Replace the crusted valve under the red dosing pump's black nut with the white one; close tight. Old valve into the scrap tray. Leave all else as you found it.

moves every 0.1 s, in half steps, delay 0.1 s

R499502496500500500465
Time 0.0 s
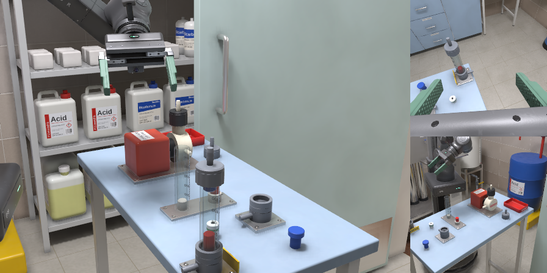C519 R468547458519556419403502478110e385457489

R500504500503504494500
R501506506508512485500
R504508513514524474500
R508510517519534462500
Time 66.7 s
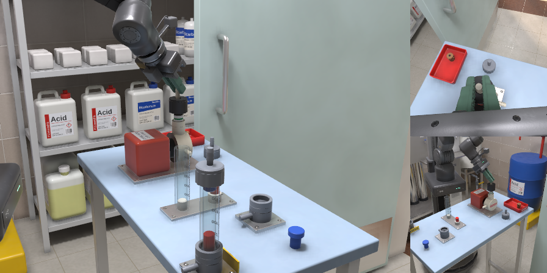C519 R481567540540575553579500439010e388458492

R499522496
R499520496
R499520496
R499520496
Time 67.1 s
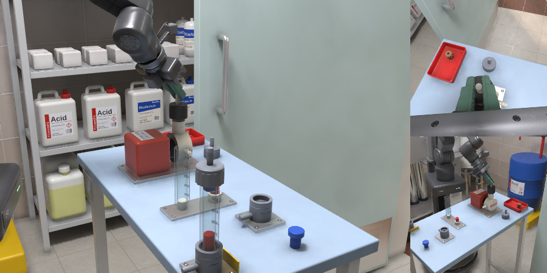C519 R481571540540575553579500439010e390459493

R499520496
R499518496
R497512496
hold
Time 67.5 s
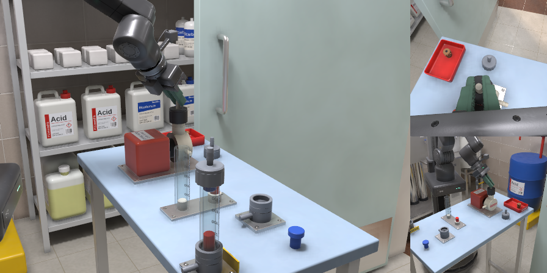C519 R481575540540575553579500439010e393460494

hold
R499502496
R499502496500498500540
R499502496500498500540
R499502496500500500540
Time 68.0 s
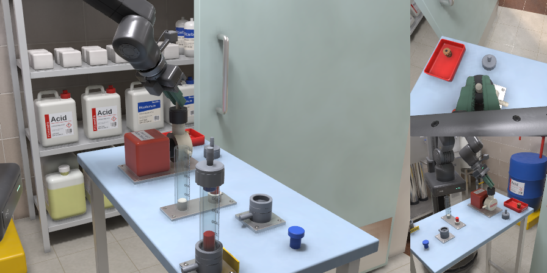C519 R481575540540575553580500440010e394460494

R498502498500500500540
R498502498500500500524
hold
hold
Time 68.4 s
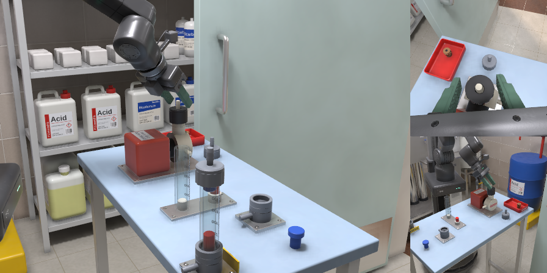C519 R481575540540575553580500440062e394460494

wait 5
R499500496
hold
hold
hold
R499500496496488501500
R499500496491472505500
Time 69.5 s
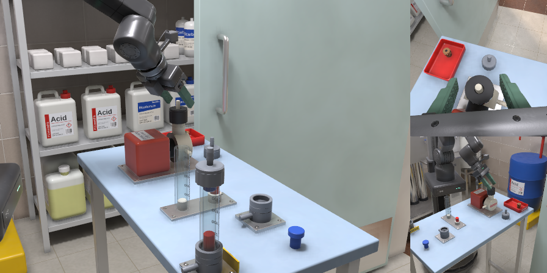C519 R481575540539575553580500441062e394460494

R499500494487456506500
R497500494483442508500
R495500495479434507500
R497498496475432505500
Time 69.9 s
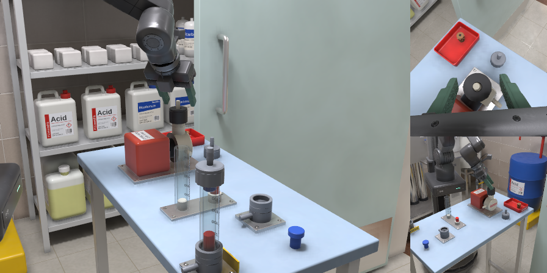C519 R481574539515583554597499474062e399462494

R497498496476432501500
R495500495476432499500
R495502495476432495500
R497502496477434491500
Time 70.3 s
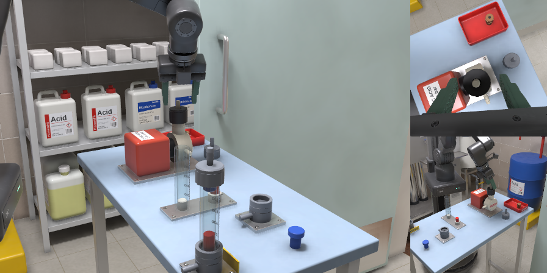C519 R480574539490592538597500526062e407466499

R497504496479434489500
R497504496481432487500
R497504496482432483500
R497504496484432482500
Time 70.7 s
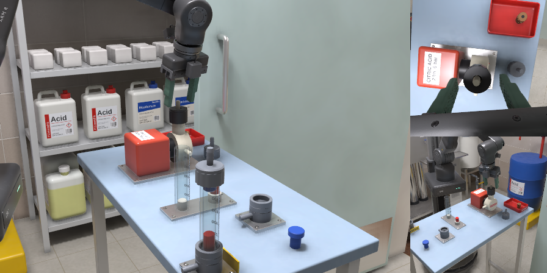C519 R480575538484597516571499571062e409468505

R497506496487434480500
R497506496491436479500
R499504496494446481500
R499506496496456485500
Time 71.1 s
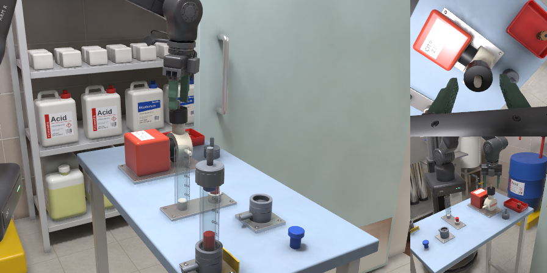C519 R480576538495600502528499596062e406468508

R499522496497464492500
R496536497498468498500
R496540497500472500500
R498532498502476500500
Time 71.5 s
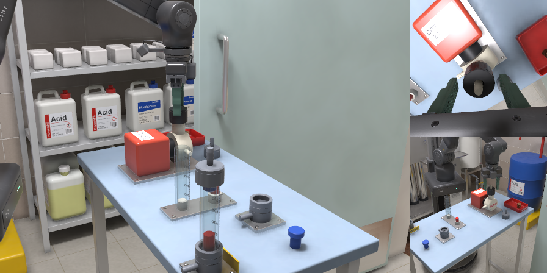C519 R480581538500600500501500600062e405468509

R499518496
R499506496500496500500
hold
hold
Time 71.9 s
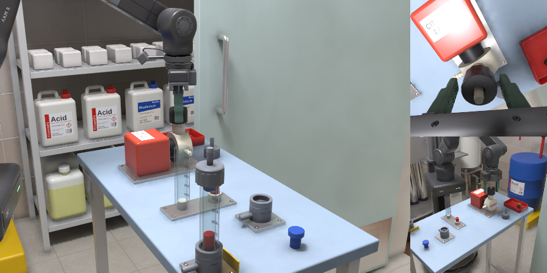C519 R480584538500600500492500600062e407469511

hold
hold
R498500498
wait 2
R498500498500500500460
R498500498500500500460
R498500498500500500460
R498500498500500500460
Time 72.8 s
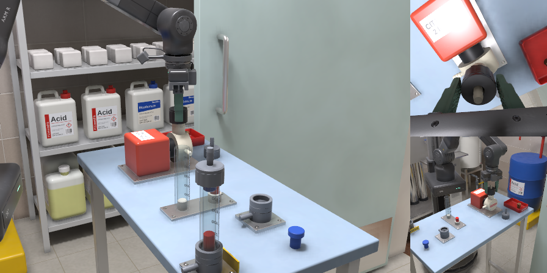C519 R480584538500600500492500600047e407469511

R498500498500500500490
R498500498500500500490
R498500498500524500490
R498500498500568500500
R498500498500598500500
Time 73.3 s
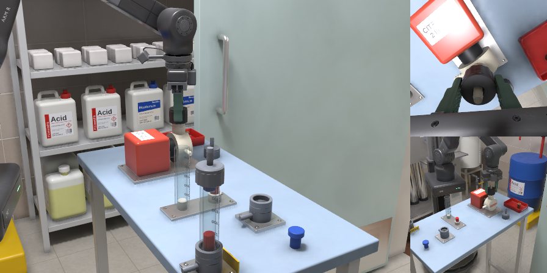C519 R480584538500600500507500600047e407469511

R498500498500608500500
R498500498500608500500
R498502498500608500500
R498502498500608500500
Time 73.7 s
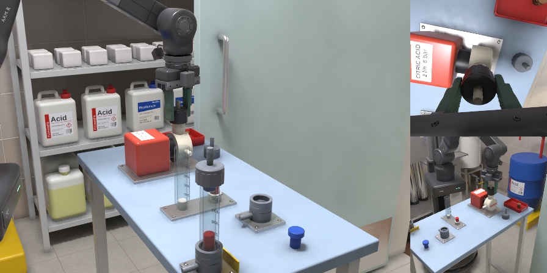C519 R480584538500600500577500564047e407469511

R498502498500608500500
R498502498500608500500
R498502498500608500500
R498502498500608500500
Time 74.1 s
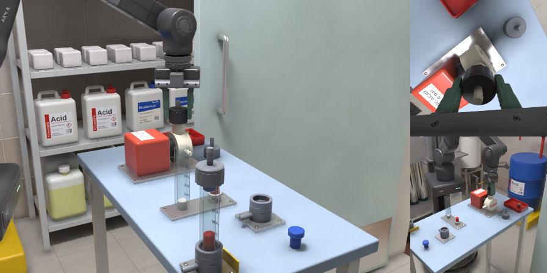C519 R480584538500600500599500487047e407469511

R498502498500608500500
R500502498500582500500
R500502498500540500500
hold
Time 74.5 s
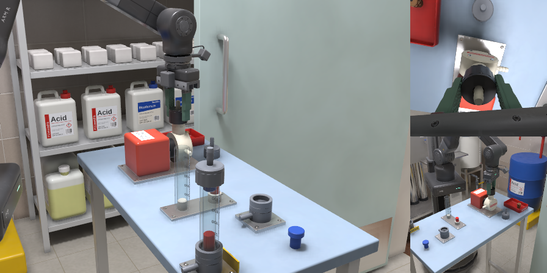C519 R480584538500600500570500428047e407469511

hold
R498502498500500500500
hold
hold
hold
R498500498500500500500
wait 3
R498500498500500500511
hold
hold
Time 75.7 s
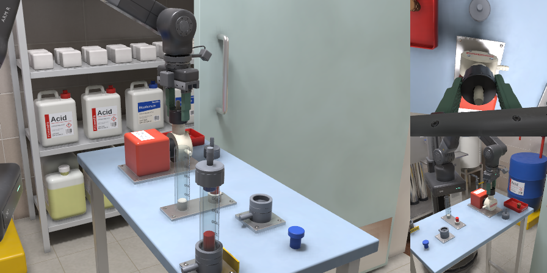C519 R480584538500600500568500427047e407469511

hold
hold
R499502496500472500500
R499502496500428500500
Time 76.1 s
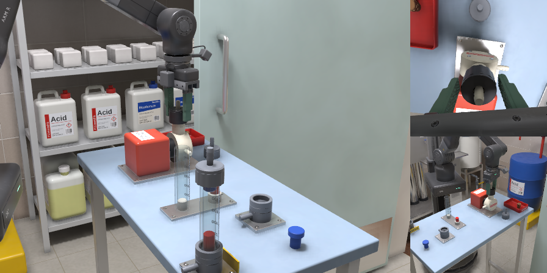C519 R480584538500600500568500427058e407469511

R498502498500404500500
R498502498502398500500
R498500498502398500500
R499500496500398498500
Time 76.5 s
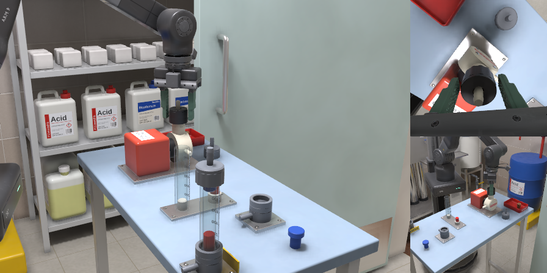C519 R480585538500600500598500482058e407469511

R498500498500396498500
R498500498500396500500
R498500498500398500500
R499500496500398500500
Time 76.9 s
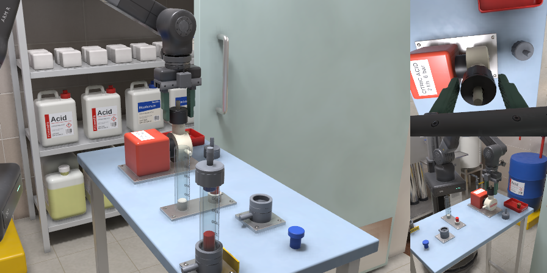C519 R480584538500600500582500557058e407469511

R499500496500398500500
R498500498500398500500
R498500498500398500500
R498500498500398500500
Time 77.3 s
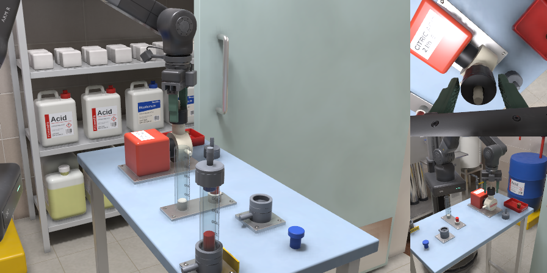C519 R480584538500600500519500598058e407469511

R499502496500396500500
R497502496500396498500
R496500497500398498500
R498498498500398500500
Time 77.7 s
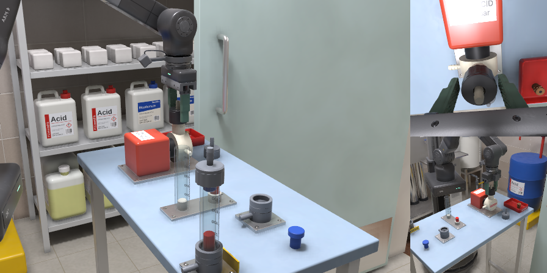C519 R480585538500600500444500583058e407469511

R498500498500398500500
R498502498500398500500
R498500498500396500500
R498500498500396498500
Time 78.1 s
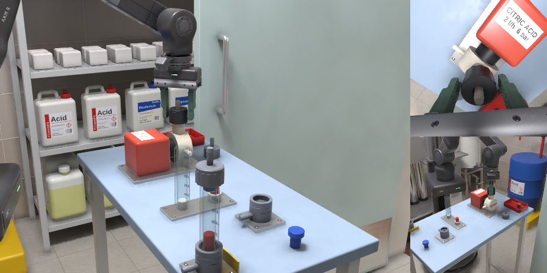C519 R480584538500600500402500519058e407469511

R499500496500398498500
R499500496500398500500
R498500498500398500500
R498500498500398500500
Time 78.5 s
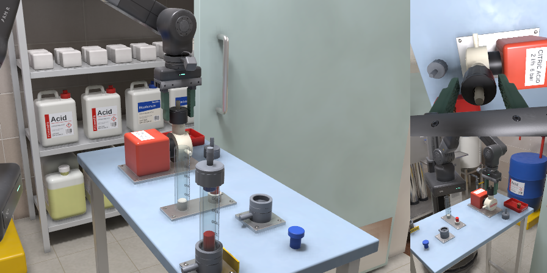C519 R480584538500600500417500444058e407469511

R496500497500398498500
R498502498500396498500
R499500496500396500500
R499500496500398500500
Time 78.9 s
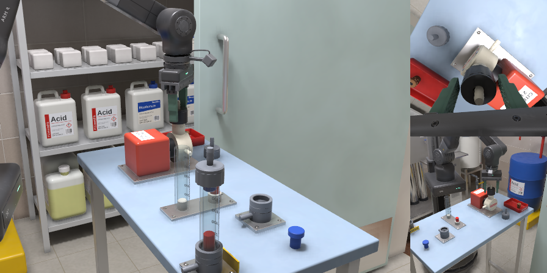C519 R480584538500600500481500402058e407469511

R498500498500426500500
R498500498500466500500
hold
hold
